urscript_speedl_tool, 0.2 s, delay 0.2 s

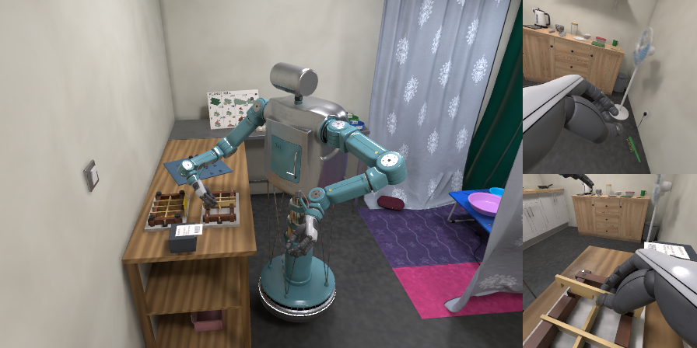R -240 933 1473, 64 76 5, 7 0 -100, 1, tips 15 38 124, 20 55 125, 5 54 125. L 89 799 956, -76 57 -31, -38 0 92, 13, tips 15 -33 124, 21 -61 125, 4 -61 125. Base. Camera 1020, -1 47 88, 100 1 0

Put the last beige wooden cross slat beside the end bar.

speedl(in_tool([-0.006, 0.006, 0.010, -0.07, -0.09, -0.12]), a=5) # right
rq_move(255) # right
set_thumb([0.000, 0.000, 0.000]) # right
set_index([0.000, 0.000, 0.000]) # right
set_middle([0.000, 0.000, 0.000]) # right
speedl(in_tool([0.000, 0.000, 0.000, 0.00, 0.00, 0.00]), a=5) # left
rq_move(221) # left
set_thumb([0.000, 0.000, 0.000]) # left
set_index([0.000, 0.000, 0.000]) # left
set_middle([0.000, 0.000, 0.000]) # left
set_base([0.000, 0.000, 0.00])
